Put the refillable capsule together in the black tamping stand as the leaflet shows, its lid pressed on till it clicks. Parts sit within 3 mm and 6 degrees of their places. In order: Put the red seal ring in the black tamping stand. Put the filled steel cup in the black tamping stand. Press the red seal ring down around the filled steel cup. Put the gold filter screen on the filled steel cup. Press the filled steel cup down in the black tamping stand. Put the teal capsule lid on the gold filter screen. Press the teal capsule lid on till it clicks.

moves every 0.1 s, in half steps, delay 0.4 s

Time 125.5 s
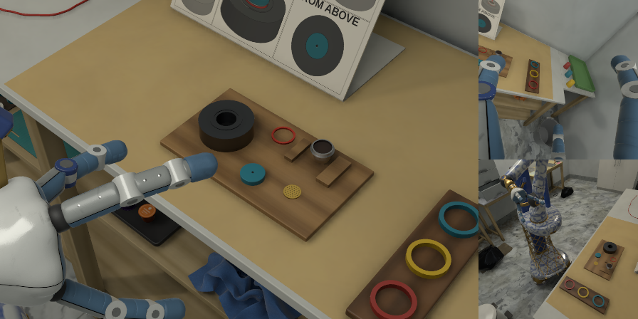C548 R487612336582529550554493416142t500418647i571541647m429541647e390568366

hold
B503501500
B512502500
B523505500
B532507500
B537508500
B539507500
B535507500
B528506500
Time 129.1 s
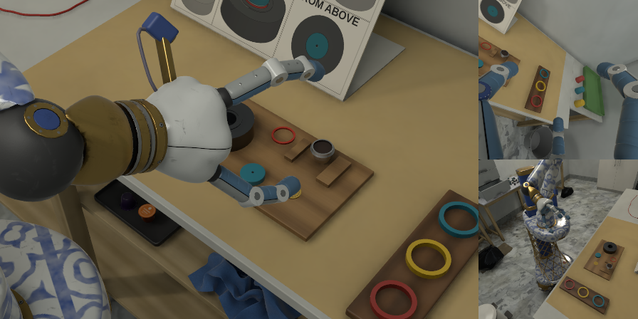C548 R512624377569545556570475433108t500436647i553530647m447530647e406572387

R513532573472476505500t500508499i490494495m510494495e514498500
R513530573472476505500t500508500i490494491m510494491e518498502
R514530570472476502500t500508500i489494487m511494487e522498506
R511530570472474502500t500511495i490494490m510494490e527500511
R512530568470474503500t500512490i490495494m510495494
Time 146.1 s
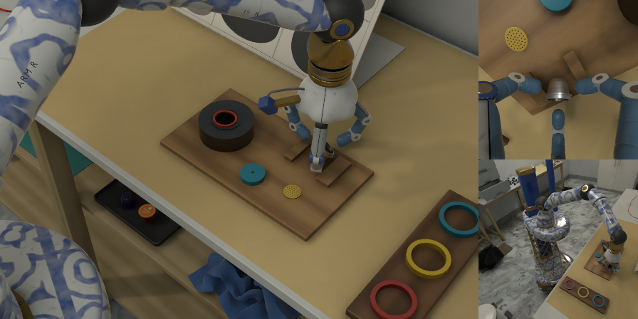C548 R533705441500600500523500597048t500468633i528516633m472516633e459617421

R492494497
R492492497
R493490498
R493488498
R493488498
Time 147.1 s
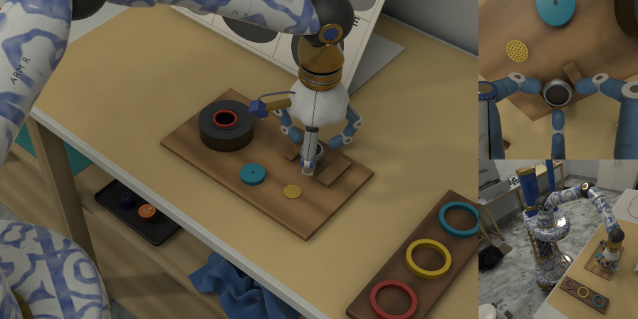C548 R530705440500600500523500597048t500468633i528516633m472516633e456615421

R499498499t500504500i495497500m504498500
hold
Ri496497500m505497500
Rt500504500i496497500m505497500
Rt500507500i496497500m505497500
Rt500505500i496498500m505497500
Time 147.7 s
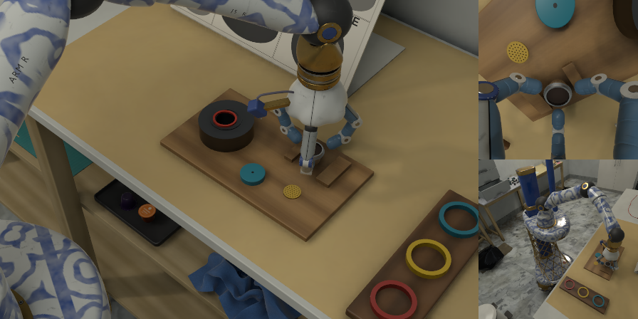C548 R530705440500600500523500597043t500471633i525515633m474515633e456614421

Rt500504500i495498500m505497500
Rt500499499i498499499m502499499
Rt500501497i495498497m505497496
Rt500502497i495497496
hold
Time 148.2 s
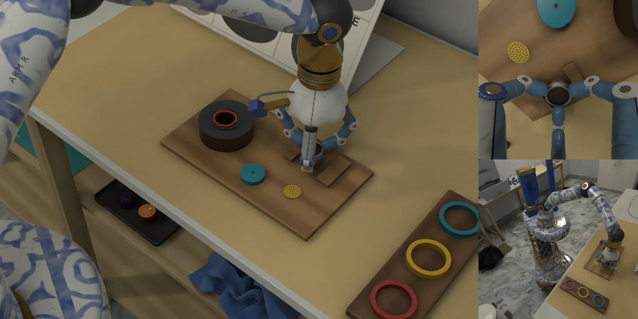C548 R530705440500600500523500597031t500477634i520511633m480512634e456614421

hold
R500492500t500503499
R499484501
R487474507
R474468513
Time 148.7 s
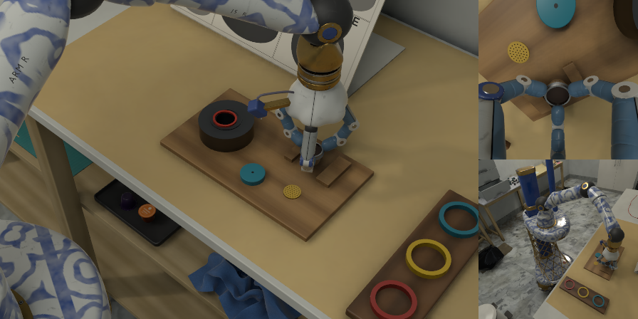C548 R530705440500600500523500597031t500475632i520511633m480511633e456614421

R451468524
R433472533
R421478539
R418484542
R421490542
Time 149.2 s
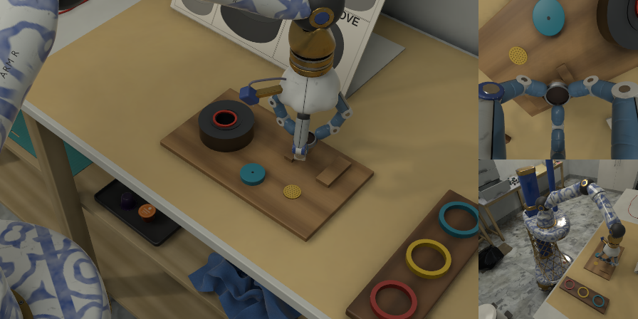C548 R524698443500600500523500597031t500475633i520511633m480511633e450610422

R422492540
R437498532
R453502523
R476500512
hold
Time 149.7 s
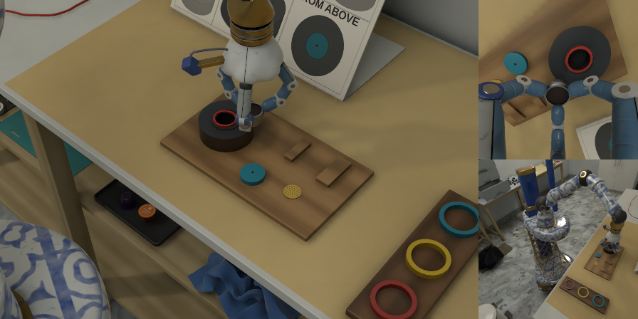C548 R505694452501600500523499597031t500475633i520511633m480511633e435605423

R500500500
hold
hold
R500506500
R500514500
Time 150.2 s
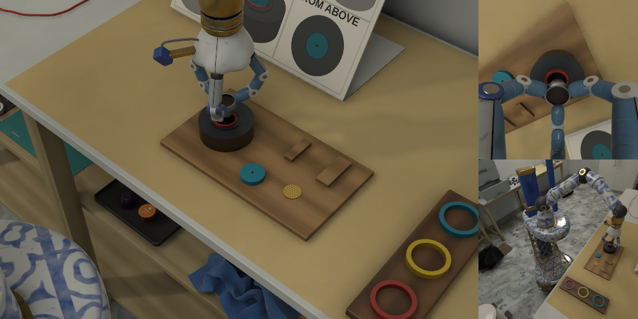C548 R496694457500600500523500597031t500475633i520511633m480511633e428604423

R503520500
R503524500
R500522500
R500518500
R501516501
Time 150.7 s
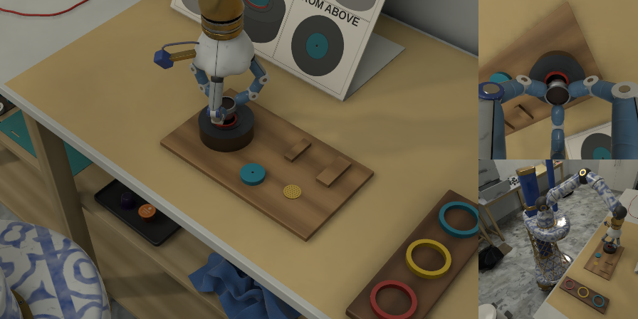C548 R496697457500600500523500597031t500475633i520511633m480511633e428606424

R501512501t500503499i497498499m503499499
Rt500501500i499500500m501500500
Rt500500499i500501500m499500500
Rt500499500i501501500m498501500
Rt500498500i502502500m497502500
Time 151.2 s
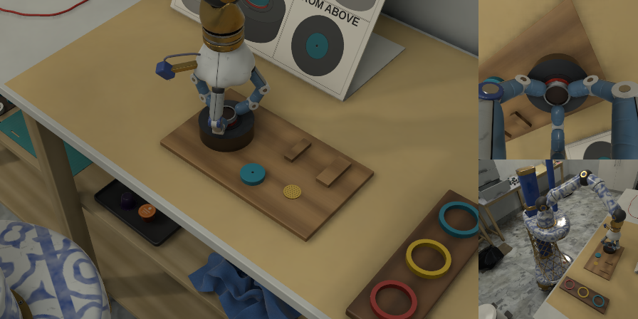C548 R496701457500600500523500597031t500474633i520510632m481510632e429608425

Rt500497500i503502500m497502500
Rt500496500i503502500m497502500
hold
Rt500497501
Rt500500501i501501500m499501500
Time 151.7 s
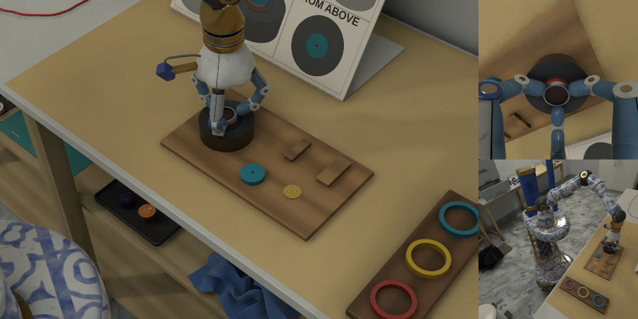C548 R497702457500600500523500597034t500473633i522511632m479511632e429608425

Rt500501500
hold
Rt500502499i500501500
Rt500501500m499501501
hold
R500498497t500501500m500500501
R507484490
R518472478500502500500
R535480453500512500500
R553494431500524500500
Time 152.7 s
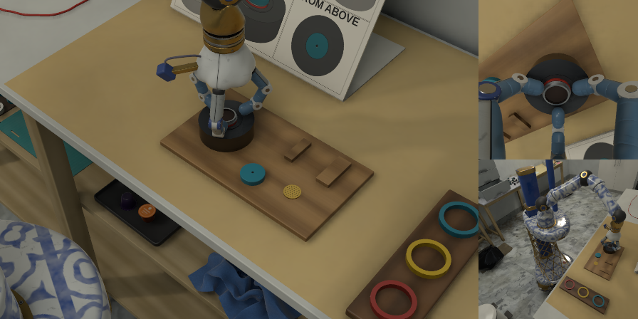C548 R497702457500600500523500597041t500471633i524514632m475514633e429608425

R560508421499532501500
R560514418499536501500
R559518420499536499500
R557518424499532499500
R550516436500524500500
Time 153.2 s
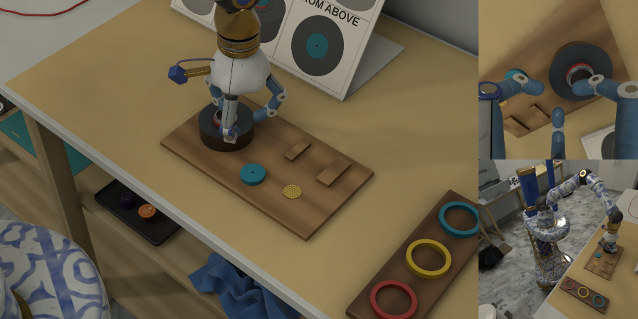C548 R504698447500600501532499595040t500472633i524514632m476514633e433605423

R537514452500514500500
R519508474
R504502493499502499500
hold
hold
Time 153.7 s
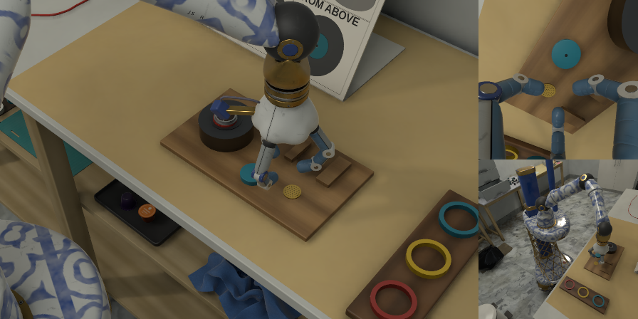C548 R520703426499600500559500581040t500472633i524514632m476514633e447608421

R500508500
R500520500
R500526500
R501526499
R500522500
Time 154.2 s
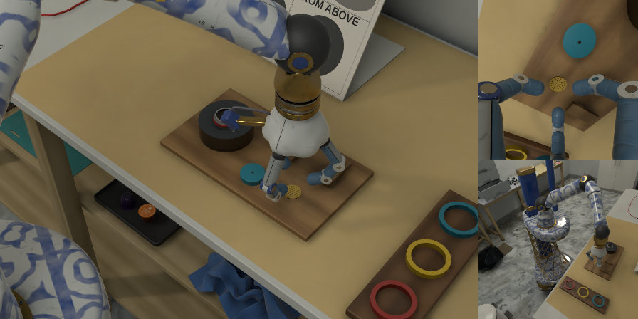C548 R521704424500600500561500580040t500472633i524514632m476514633e448608422

R500514500
R500506500
hold
Rt500503500i498499500m502499500
Rt500505500i496498500m504498500
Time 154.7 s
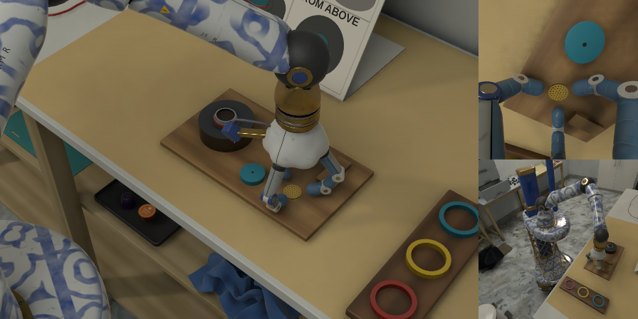C548 R522710424500600500561500580040t500472633i524514632m476514633e449611423

hold
Rt500504500i496498500m504498500
Ri496498500m504498500
Rt500503500i496498500m504498500
Rt500503500i496498500m504498500
R500502500t500503500i496498500m504498500
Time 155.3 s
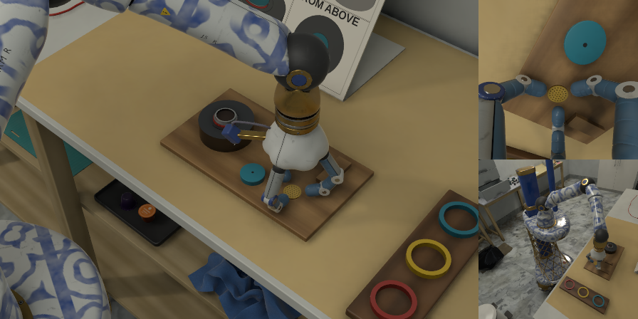C548 R522710424500600500561500580034t500476632i522513632m478512632e449612423

Rt500503500i496498500m504498500
Rt500504500i496497500m504498500
Rt500501500i501500500m500500501
Ri498498498m502498498
Rt500502498i497498497m503498497
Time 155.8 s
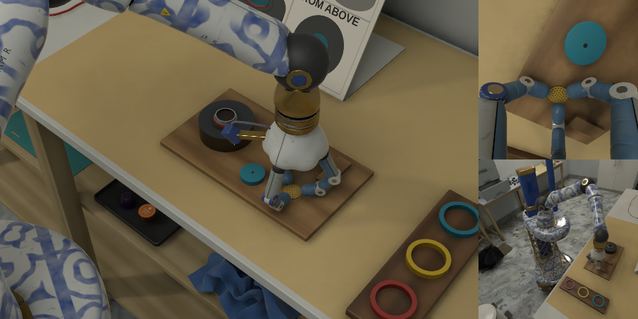C548 R522710424500600500561500580023t500480632i516510632m484510632e449612423

Ri496497498m504497498
hold
Rt500503499
hold
hold
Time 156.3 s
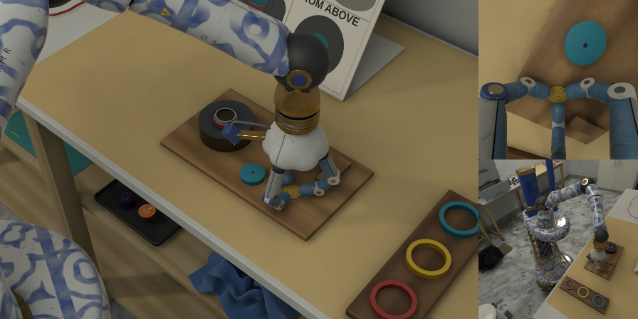C548 R522711424500600500561500580022t500480632i516509632m484509632e449612423

R500494500
R497486503
R488476514
R476470530
R460468551
R450468566
R443470573
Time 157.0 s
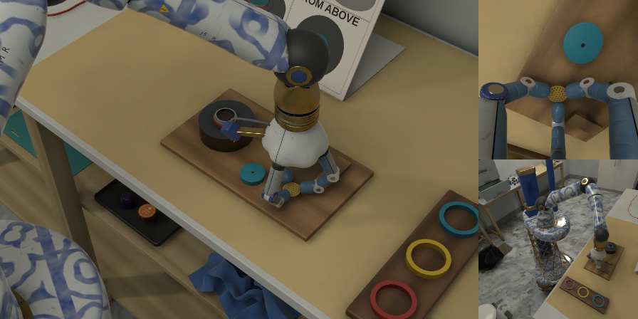C548 R521709425500600500561500580021t500480633i516509633m485509633e449611423

R443474576
R443478576
R444482572
R453488561
R465494544
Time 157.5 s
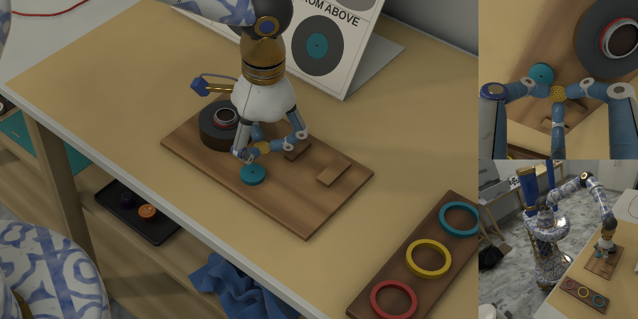C548 R507700442500600500561500580021t500480633i516509633m485509633e434607424

R482498525
R494500508
R499500501501500501500
hold
R501500499
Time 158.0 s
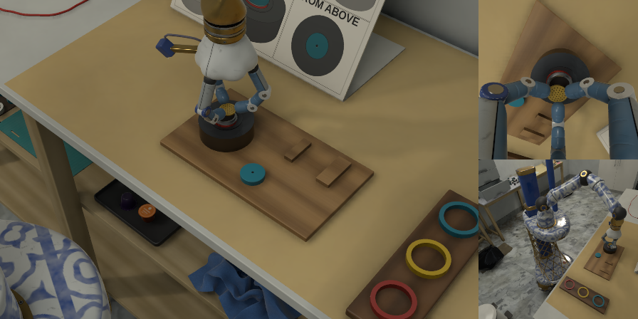C548 R497697456500600499561500580021t500480633i516509633m485509633e427608426

R501508499
R500516497
R500516497
R501512499
hold
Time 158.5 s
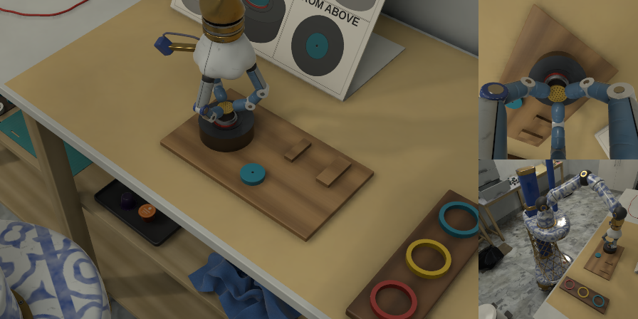C548 R496698457500600500561500580021t500480633i516509633m485509633e427609426

hold
hold
Rt500501499i498499499m502499499
Rt500500499i499500500m501500500
Rt500499500i501501500m499501500
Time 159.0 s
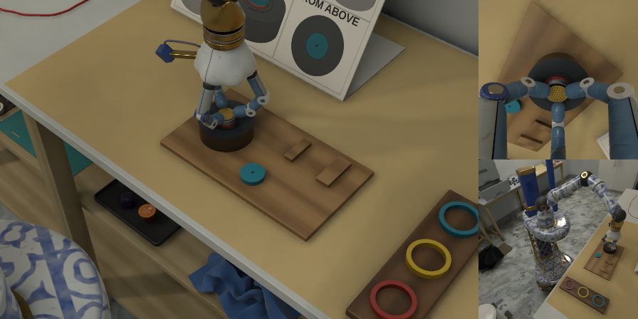C548 R497700456500600500561500580021t500480633i516509633m485509633e427610426

Rt500498500i502501500m498501500
Rt500497501i503501500m497501500
Rt500497500i504502500m495503500
Rt500497500
hold
hold
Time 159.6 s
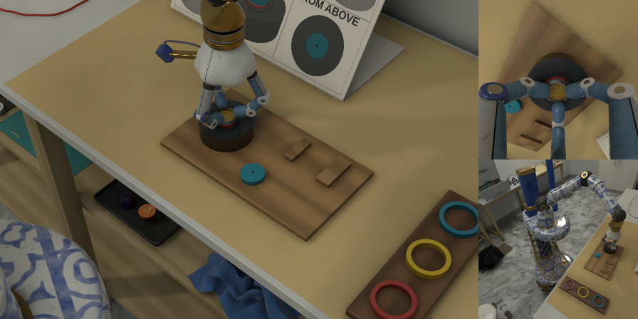C548 R497700456500600500561500580023t500479632i516510633m484509633e427610426

hold
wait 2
R503488492t500496500i505503500m496502500
R506478480500496500500t500492501i507505500m493504500
R512482466500484500500
R517492457500474500500t500496500
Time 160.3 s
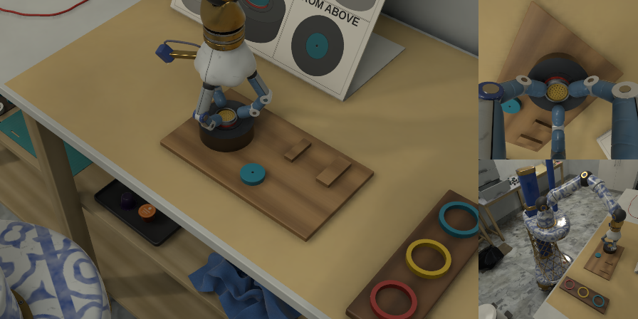C548 R497700456500600500561500580032t500475633i520511633m479512633e427610426

R518500452500470500500i502501500
R517502457500468500500
R515506461500468500500
R515508461500468500500
R515510458499468499500
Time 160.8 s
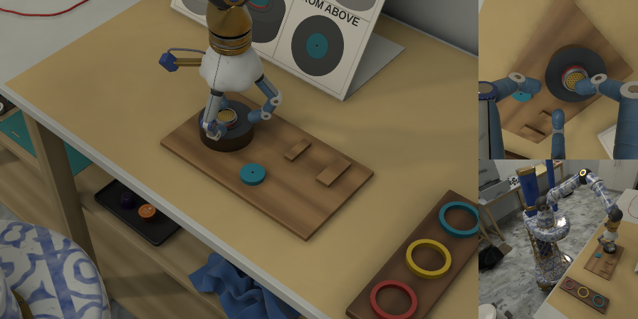C548 R500697447500600500547500588048t500468633i527516633m472516633e429604423

R517512459499468499500
R515518464500474500500
R512520466500480500500
R506512480
hold
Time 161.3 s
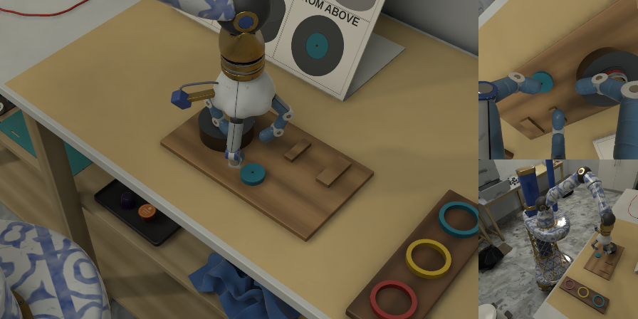C548 R504700437500600500518500598048t500468633i528516633m472516633e434601421

hold
R501510501
R503522500
R503528500
R501528499
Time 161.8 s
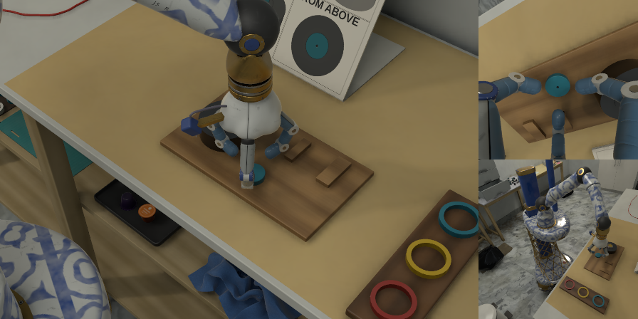C548 R506703432500600500509500600048t500468633i528516633m472516633e436600420

R499524499
R500518500
hold
hold
Rt500502500i497499500m502499500
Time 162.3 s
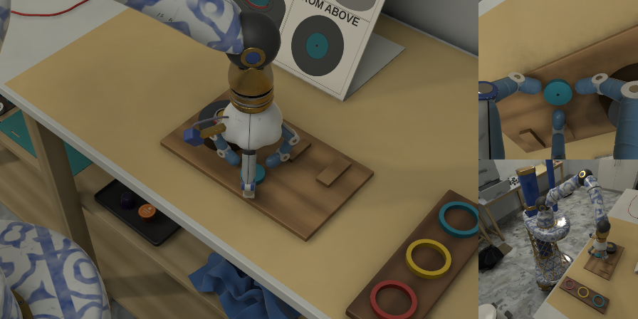C548 R506709432500600500510500600048t500468633i528516633m472516633e439604422

Rt500505500i496498500m504498500
Rt500504500
Ri496497500m504498500
Rt500505500i496497500m504498500
Rt500506500i496497500m504498500
Rt500502500i496498500m504497500
Rt500500498i497498498m502498498
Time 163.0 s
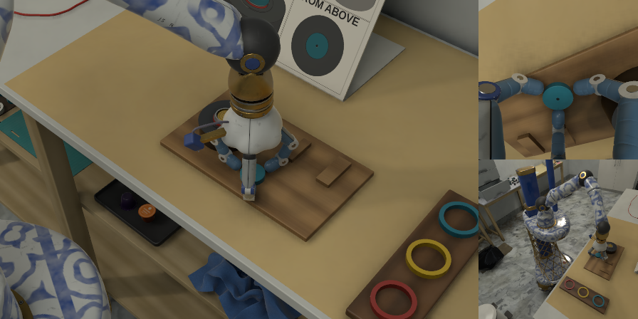C548 R506710432500600500510500600041t500472633i525515633m475514632e439604422

Rt500501498i496498497m504497497
Rm503498497
hold
Rm503499499
hold
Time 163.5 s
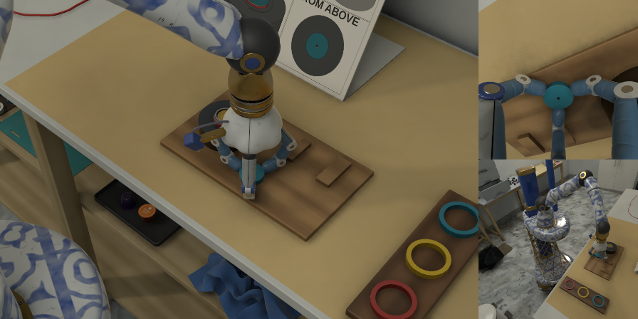C548 R506710432500600500510500600036t500474633i522513633m478513633e439604422

hold
R500492500
R500482500
R497468506
R494456517
